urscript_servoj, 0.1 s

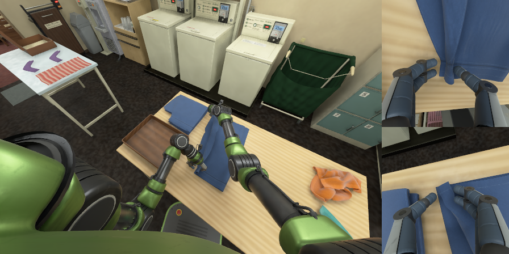R joints -18 38 49 25 -37 109, 798 -1 833, 50 -12 -86, -41 -91 -10, 33, tips 0 -26 146, 12 24 147, -12 24 147. L joints -13 -8 115 52 -103 102, 374 40 832, -6 -17 -98, -26 -95 18, 32, tips 0 25 145, 12 -24 146, -12 -24 146. Torso joints 608. Base. Head 14 54. Camera 115 8 1604, 56 15 -82, 25 -97 -1
servoj([-0.3219, 0.6602, 0.8608, 0.4352, -0.6506, 1.9097]) # right
rq_move(189) # right
set_thumb([0.000, -0.026, 0.146]) # right
set_index([0.012, 0.024, 0.147]) # right
set_middle([-0.012, 0.024, 0.147]) # right
servoj([-0.2192, -0.1381, 2.0152, 0.9106, -1.8029, 1.7798]) # left
rq_move(190) # left
set_thumb([0.000, 0.025, 0.145]) # left
set_index([0.012, -0.024, 0.146]) # left
set_middle([-0.012, -0.024, 0.146]) # left
set_torso([0.608])
set_base([0.000, 0.000, 0.0000])
set_head([0.2487, 0.9504])

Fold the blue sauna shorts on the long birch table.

servoj([-0.3306, 0.6678, 0.8365, 0.4689, -0.6079, 1.8894]) # right
rq_move(188) # right
set_thumb([0.000, -0.026, 0.145]) # right
servoj([-0.1836, -0.1331, 2.0092, 0.9158, -1.8295, 1.7579]) # left
rq_move(189) # left
set_index([0.012, -0.025, 0.147]) # left
set_base([0.000, 0.000, 0.0003])
set_head([0.2510, 0.9502])
